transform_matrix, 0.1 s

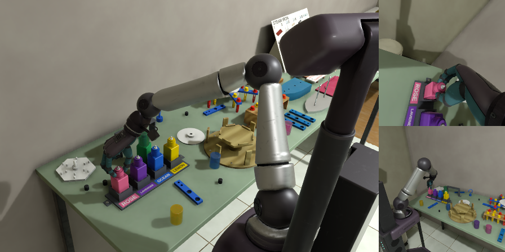R 533 146 109, -2 -1 -100, 36 93 -1, 22, tips 14 29 124, 24 66 125, 6 66 125, -10 40 59, -21 40 53. Base. Camera -188 667 880, 53 -63 -56, -74 -67 5
matrix: -0.934 0.357 -0.016 0.533 0.357 0.934 -0.005 0.146 0.013 -0.011 -1.000 0.109; gripper: 0.022; thumb: 0.014 0.029 0.124; index: 0.024 0.066 0.125; middle: 0.006 0.066 0.125; ring: -0.010 0.040 0.059; little: -0.021 0.040 0.053
base: 0.000 0.000 0.000

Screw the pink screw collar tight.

matrix: -0.638 0.770 -0.008 0.532 0.770 0.638 0.001 0.146 0.006 -0.006 -1.000 0.108; gripper: 0.007; thumb: 0.019 0.061 0.111; index: 0.021 0.050 0.120; middle: 0.005 0.049 0.118; ring: -0.010 0.041 0.057; little: -0.021 0.041 0.052
